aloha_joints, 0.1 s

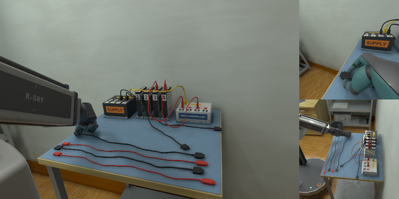R joints -14 61 18 65 -27 -26, 571 259 15, -5 66 -75, 100 6 0, 4, tips 14 31 122, 15 67 122, 7 33 75, -8 29 68, -17 31 61. Torso joints 700. Base. Camera 1 -329 386, 88 35 -31, 34 -94 -9
[-0.252, 1.058, 0.018, 1.132, -0.464, -0.458, 0.04, 0.014, 0.031, 0.122, 0.015, 0.067, 0.122, 0.007, 0.033, 0.075, -0.008, 0.029, 0.068, -0.017, 0.031, 0.061, 0.700, 0.000, 0.000, 0.000]

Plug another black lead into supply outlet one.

[-0.221, 1.032, 0.023, 1.322, -0.515, -0.602, 0.00, 0.014, 0.035, 0.120, 0.015, 0.062, 0.122, 0.007, 0.033, 0.075, -0.008, 0.029, 0.068, -0.016, 0.031, 0.062, 0.700, 0.000, 0.000, 0.000]
